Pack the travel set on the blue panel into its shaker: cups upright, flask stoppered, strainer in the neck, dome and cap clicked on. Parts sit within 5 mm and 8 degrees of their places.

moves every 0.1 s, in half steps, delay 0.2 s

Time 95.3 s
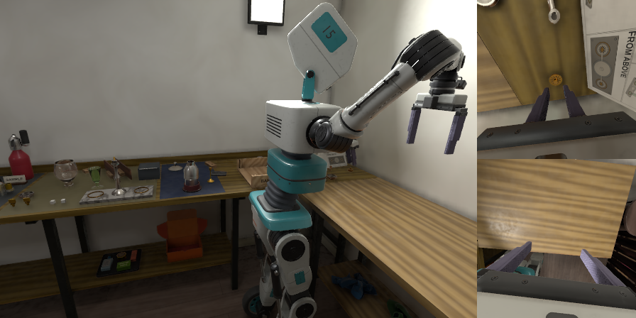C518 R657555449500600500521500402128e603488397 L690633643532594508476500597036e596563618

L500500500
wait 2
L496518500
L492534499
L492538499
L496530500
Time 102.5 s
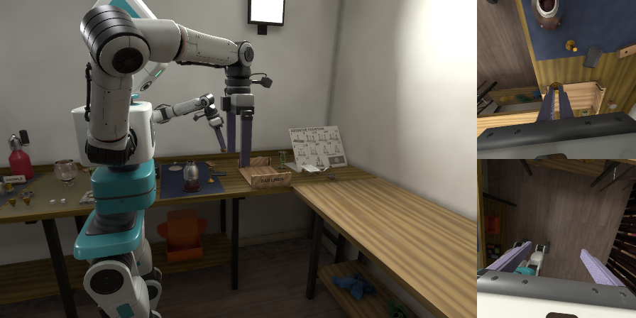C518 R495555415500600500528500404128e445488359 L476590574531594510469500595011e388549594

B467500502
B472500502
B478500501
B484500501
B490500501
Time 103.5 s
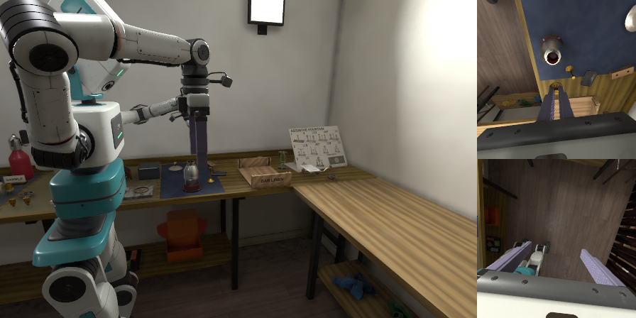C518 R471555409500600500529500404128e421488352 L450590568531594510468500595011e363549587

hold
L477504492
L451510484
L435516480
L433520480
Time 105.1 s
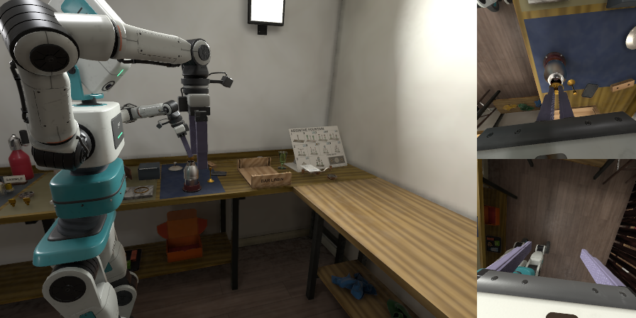C518 R471555409500600500529500404128e421488352 L435598563531595510468500595011e347547587

L500528500
L500522500
L500512500
hold
hold
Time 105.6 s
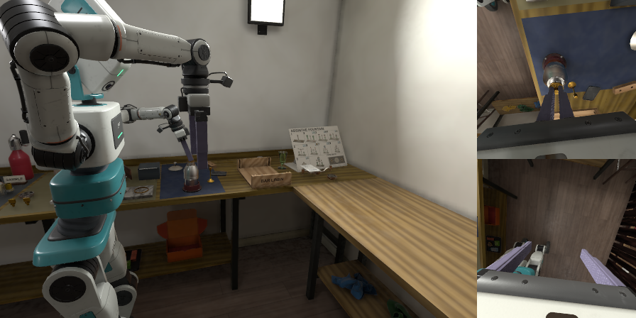C518 R471555409500600500529500404128e421488352 L435604563531595510468500595011e346548587

L500502500500500500540
L500502500500500500540
L500502500500500500540
L500502500500500500540
L500502500500500500540
L500502500500500500521
hold
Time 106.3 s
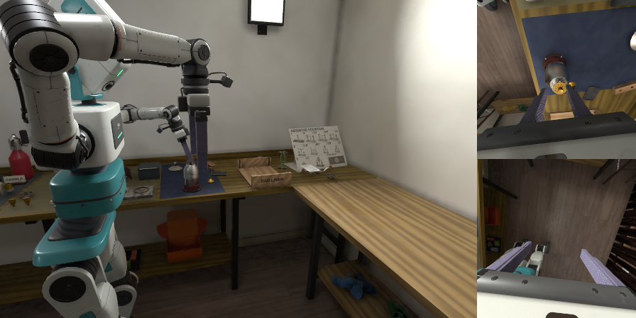C518 R471555409500600500529500404128e421488352 L435604563531594510468500595051e346548587

hold
L498486502
L493462507500502502500
L478448520499508506500
L456446538499516512500
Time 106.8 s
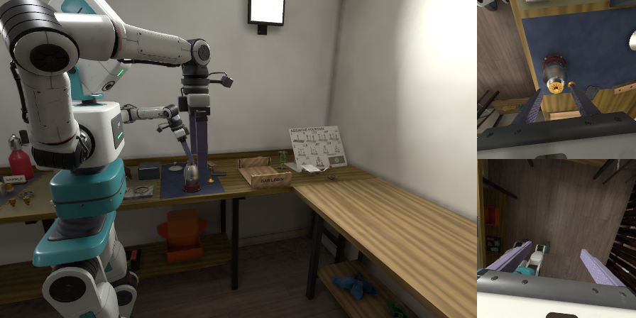C518 R471555409500600500529500404128e421488352 L435602563531595510469500595071e346548587

L439458555499520516500
L430478564498520518500
L426494568498522518500
L426504568498522518500
L426512568498522518500
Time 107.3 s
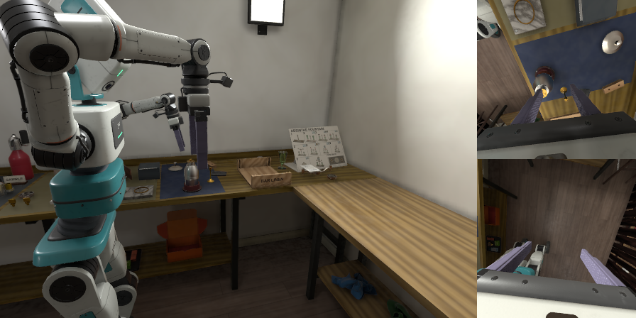C518 R471555409500600500529500404128e421488352 L420591576520598505484498599071e336543586

L424516568498522518500
L426518568499522516500
L428518568499520516500e475496490
L436518561501516514500e483500492
L452514548501510508500
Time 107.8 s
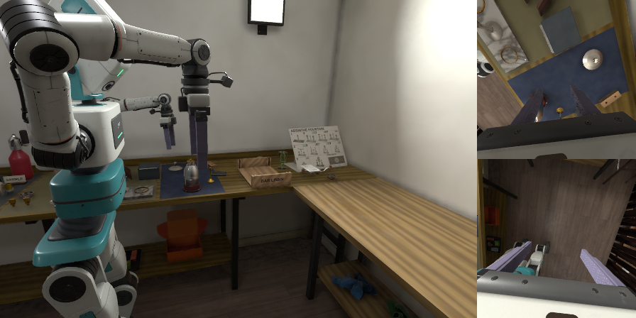C518 R471555409500600500529500404128e421489352 L397596597503600500507500600071e323539581

L469508529
L487504511
L498502502
hold
hold
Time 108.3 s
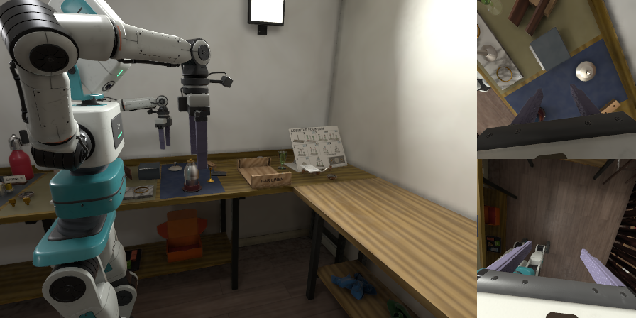C518 R471555409500600500529500404128e421488352 L390598604500600500512500599071e320538580

B502500500
B506500500
B513500499
B520500499
B527500499
B533500499
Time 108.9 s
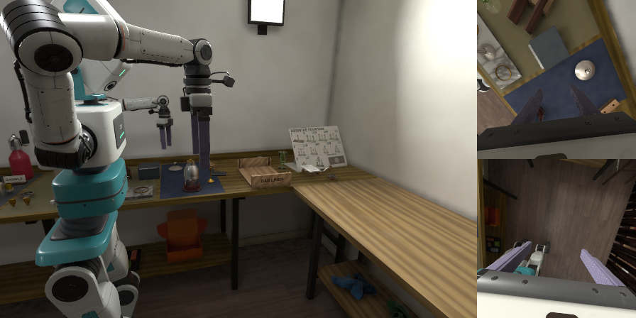C518 R473555409500600500529500404128e424488353 L393598605500600500512500599071e322538580

B539500498
B545500498
B550500497
B555500497
B559500497
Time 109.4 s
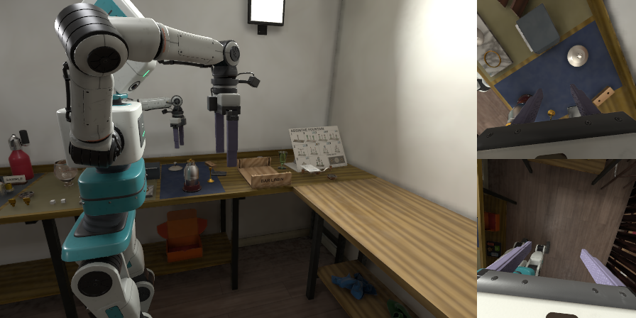C518 R494555415500600500529500404128e447488359 L415598611500600500512500599071e348538588

B562500497
B565499497
B568499497
B569500497
B570500497
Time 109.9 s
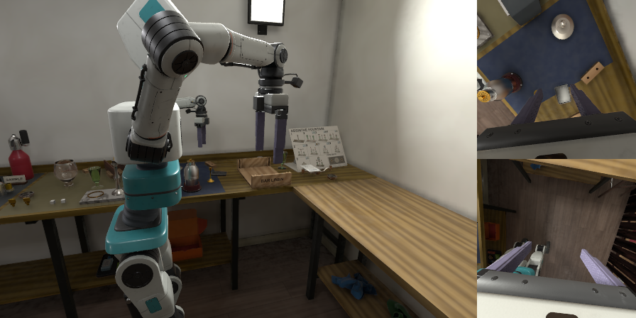C518 R527555423500600500527500404128e480488368 L450598620500600500513500599071e383538598

B571500497
B571500497
B570500496
B569500496
B567500497
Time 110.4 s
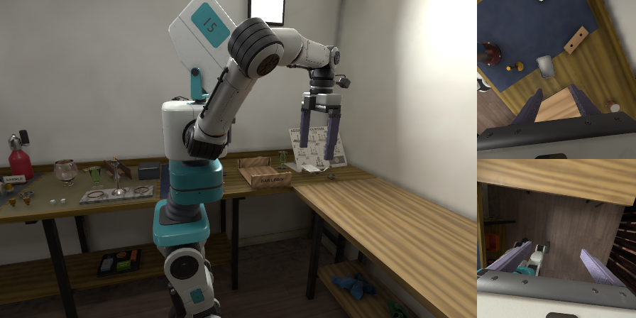C518 R564555432500600500526500403128e516488378 L490598630500600500515500599071e422538609

B564500498
B560500497
B556499497
B551499497
B546500498
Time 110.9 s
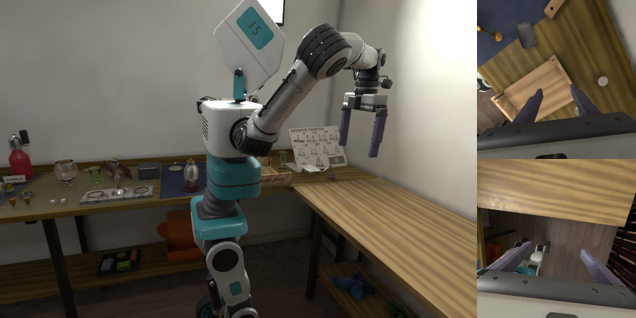C518 R595555440500600500525500403128e543488385 L523598638500600500516500599071e451538617

B541500498
B536500499
B530500499
B523500499
B516500499
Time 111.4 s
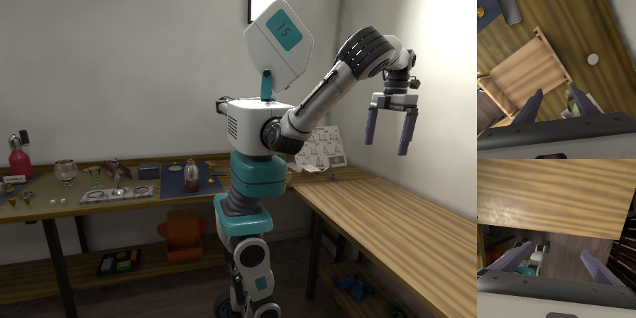C518 R620555445500600500524500403128e569488391 L550598644500600500517500599071e480538624

B509500499
hold
hold
L488502527
L477506558
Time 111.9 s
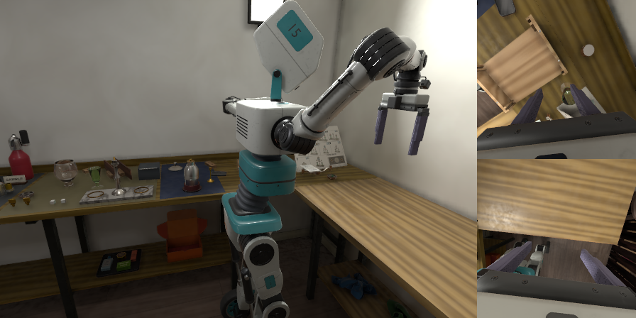C518 R626555446500600500524500403128e574488392 L556598646500600500517500599071e484538625

L469512582
L464516593
L463526597
L463536595
L468554588502498500500
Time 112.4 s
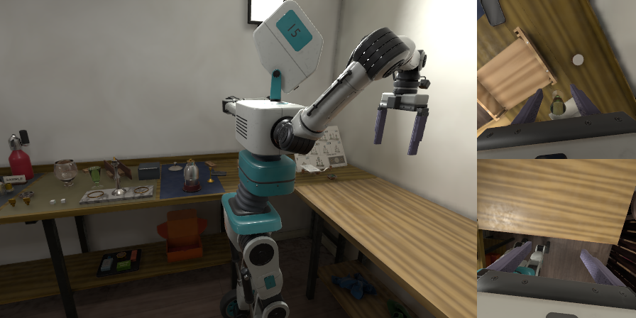C518 R626555446500600500524500403128e573488392 L550600662500600499517501599071e485538625

L471570576
L479584556
L487590539
L492578521
L497556510
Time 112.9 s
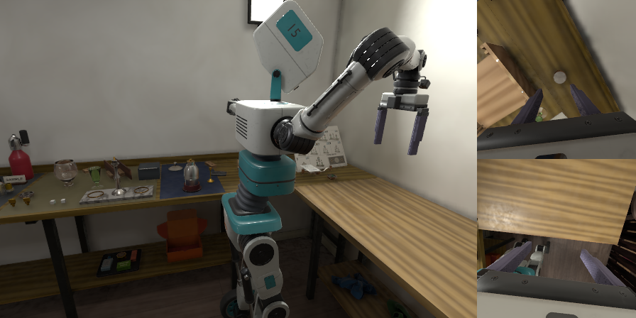C518 R626555446500600500524500403128e574488392 L541616683500600499516501599071e492541628

L500532502
L500516500
hold
L502502500
hold
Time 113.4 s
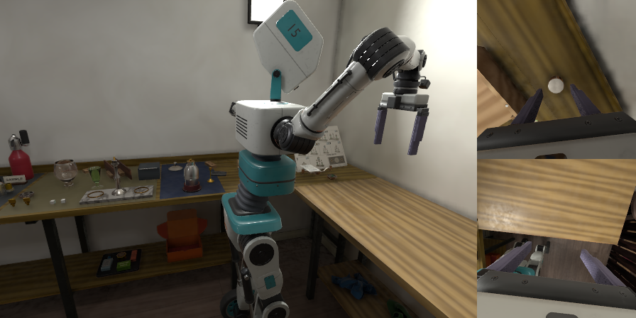C518 R626555446500600500524500403128e574488392 L540630686500600500516500599071e496543629

hold
hold
L498520500
L494538499
L494540499
L498532500
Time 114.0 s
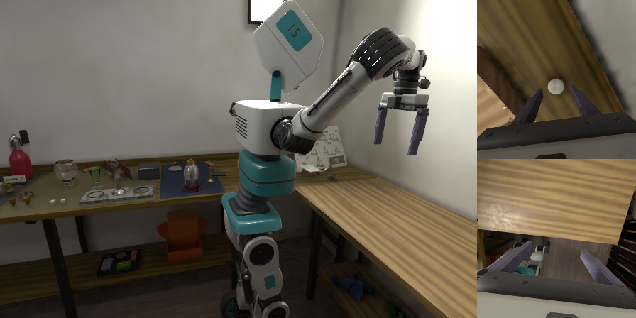C518 R626555446500600500524500403128e574488392 L540634686500600500516500599071e497544629

L500528500
L500524500
hold
L500504500
hold
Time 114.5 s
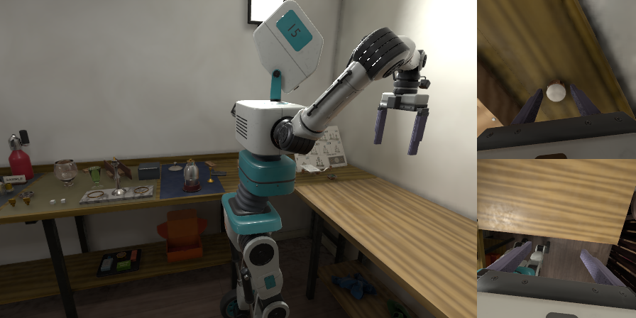C518 R626555446500600500524500403128e574488392 L539641686500600500516500599071e499546630

hold
L500500500500500500460
L500498500500500500460
L500498500500500500460
L500500500
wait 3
L500500500500500500460
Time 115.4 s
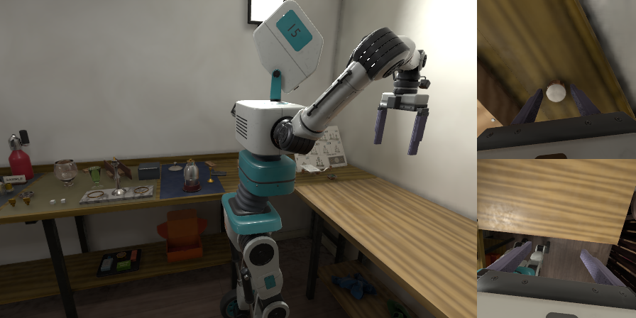C518 R626555446500600500524500403128e574488392 L539641686500600500516500599071e499546630

L500500500500500500460
L500500500500500500490
L500496500500500500490
L500482500500500500490
L500462498
L502436496500502500500
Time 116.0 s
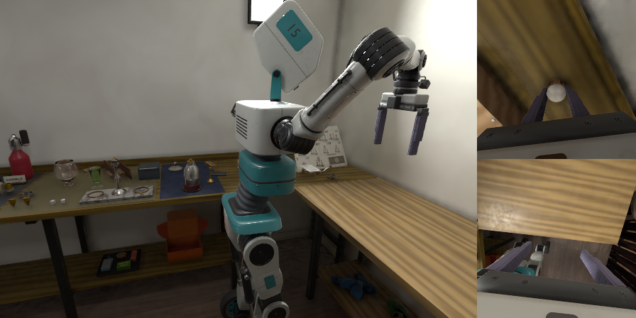C518 R626555446500600500524500403128e574488392 L539641686500600500516500599046e498545630

L505414492498506500500
L512402483498508500500
L516400475500508500500e471490491
L523404464500508500500
L532410453498508500500
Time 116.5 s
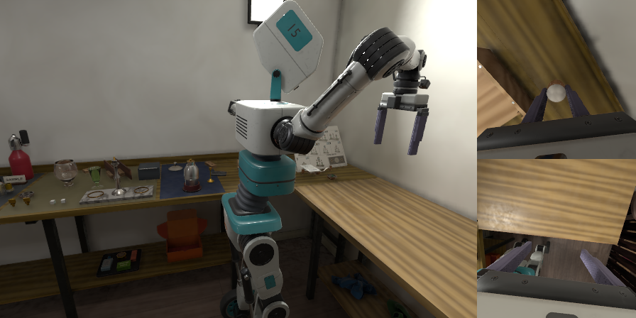C518 R626555446500600500524500403128e574488392 L541619684500600500520500598046e491540628

L539424441498508500500
L548436430498508500500
L553450422500508500500
L556464417500508500500
L558476413498508500500
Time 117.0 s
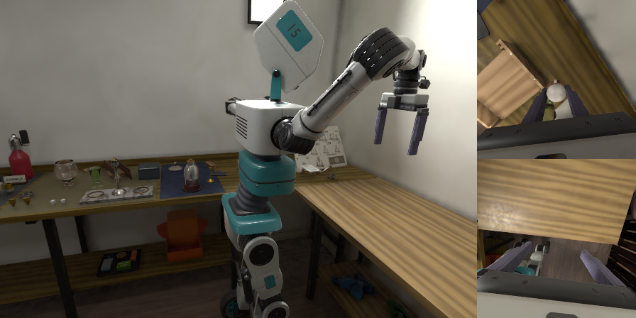C518 R626555446500600500524500403128e574488392 L552598668501600501528499596046e489539627

L562484411496508500500
L562492411498508500500
L558498415498508500500
L549500428
L537500447498502500500
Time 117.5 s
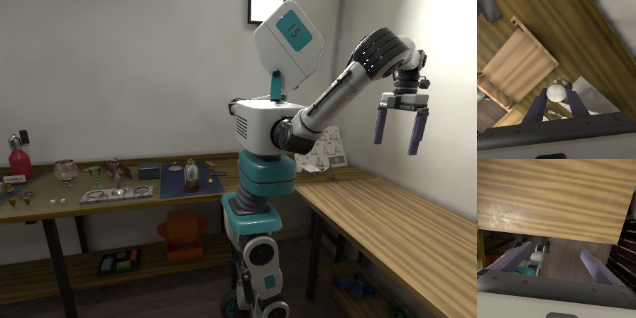C518 R626555446500600500524500403128e574488392 L568592644500600501535499594046e497542629

L521502472
hold
hold
hold
hold
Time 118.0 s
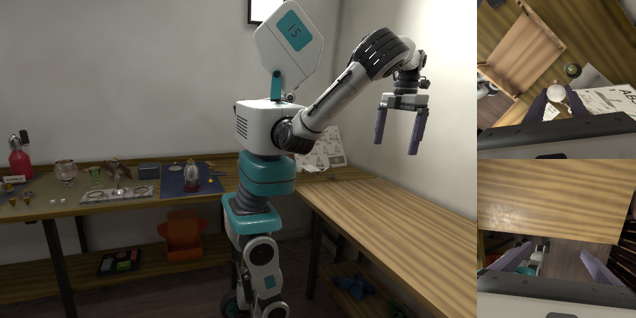C518 R626555446500600500524500403128e574488392 L574593634500600500536500593046e501544630

hold
B497500500
B490500501
B482500501
B475500502
B468500502
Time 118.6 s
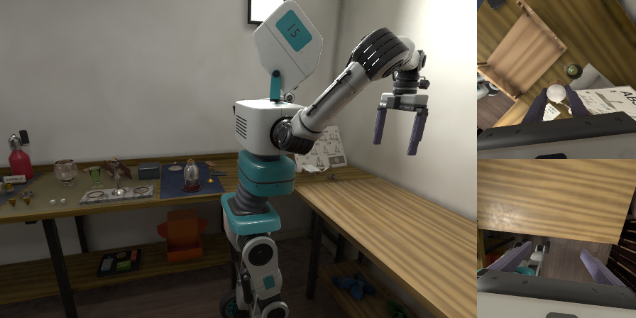C518 R625555446500600500524500403128e572488392 L573593634500600500536500593046e500544630

B461500503
B455500503
B450500503
B445500504
B441500504
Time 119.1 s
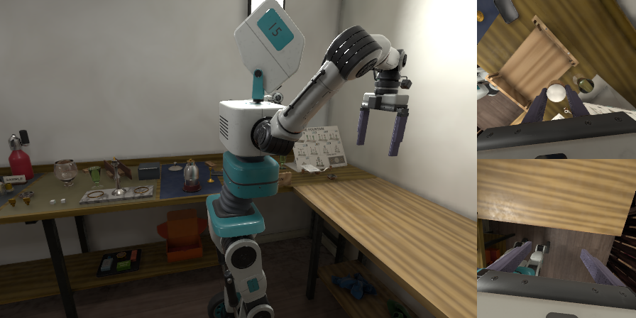C518 R604555442500600500525500403128e549488386 L550593629500600500535500594046e474544624

B438499504
B434499505
B432500505
B430500505
B430500505
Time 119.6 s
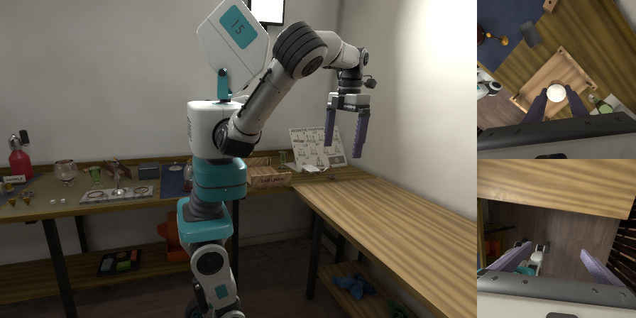C518 R571555434500600500527500404128e517488378 L515593621500600500534500594046e438544614

B430500505
B430500504
B432499504
B434499505
B438500505
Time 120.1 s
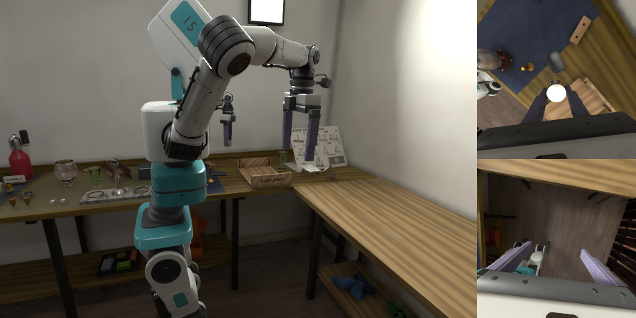C518 R538555427500600500528500404128e488488371 L478593613500600500532500595046e405544605

B441500504
B446500504
B451500503
B456500503
B462500503
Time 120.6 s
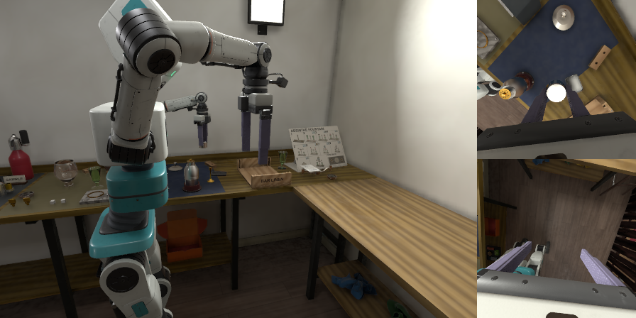C518 R506555419500600500530500405128e457488362 L443593604501600500531500595046e371544595

B469500502
B476500501
B482500501
B490500501
hold
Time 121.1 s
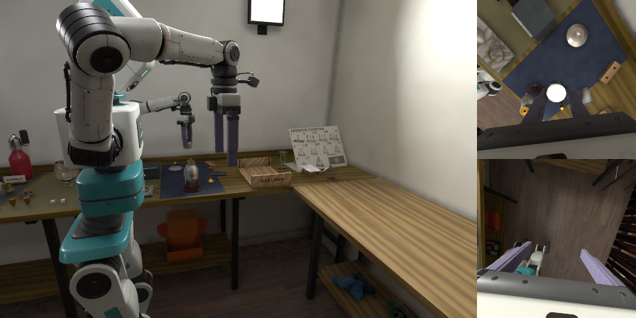C518 R488555414500600500531500405128e439488356 L423592598501600500530500595046e351544589

hold
hold
hold
hold
hold
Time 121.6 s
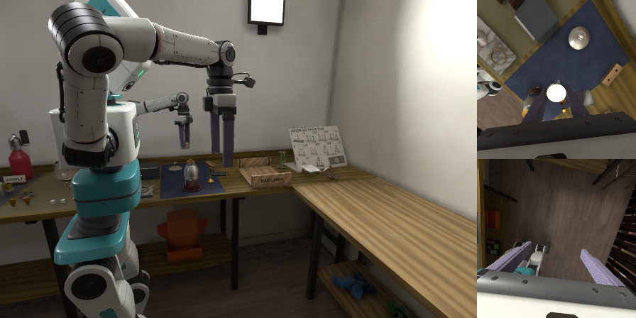C518 R486555413500600500531500405128e437488356 L421593597500600500530500595046e348544588

hold
L508496479
L518490453500504500500
L528486432500512500500
L533486419500518500500
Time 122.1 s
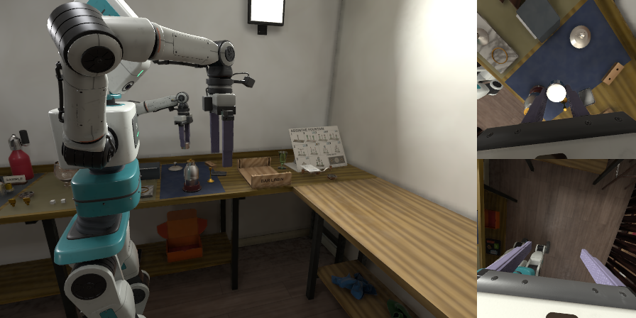C518 R486555413500600500531500405128e437488356 L422592593501600500531500595046e350544588

L534488413500520502500
L536490413500520502500
L533498419498518500500
L526506430498514500500
L518512451498508500500
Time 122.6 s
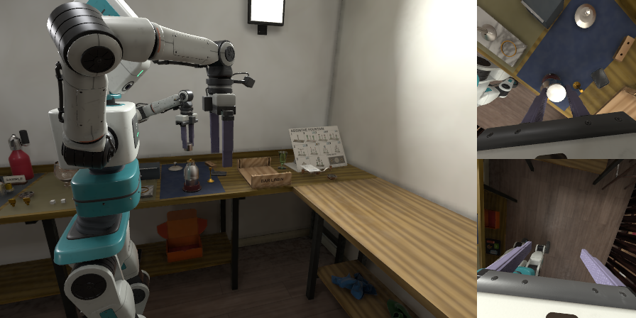C518 R486555413500600500531500405128e437488356 L432589570500600501547500588046e365548590

L510516475
L503514490
L500510498
L500506500
hold
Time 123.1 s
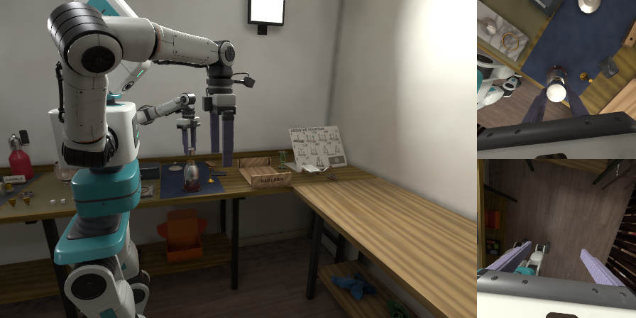C518 R486555413500600500531500405128e437488356 L434592562500600500550500586046e369550590

hold
hold
L502510500
L504522500
L504530500
L502530500
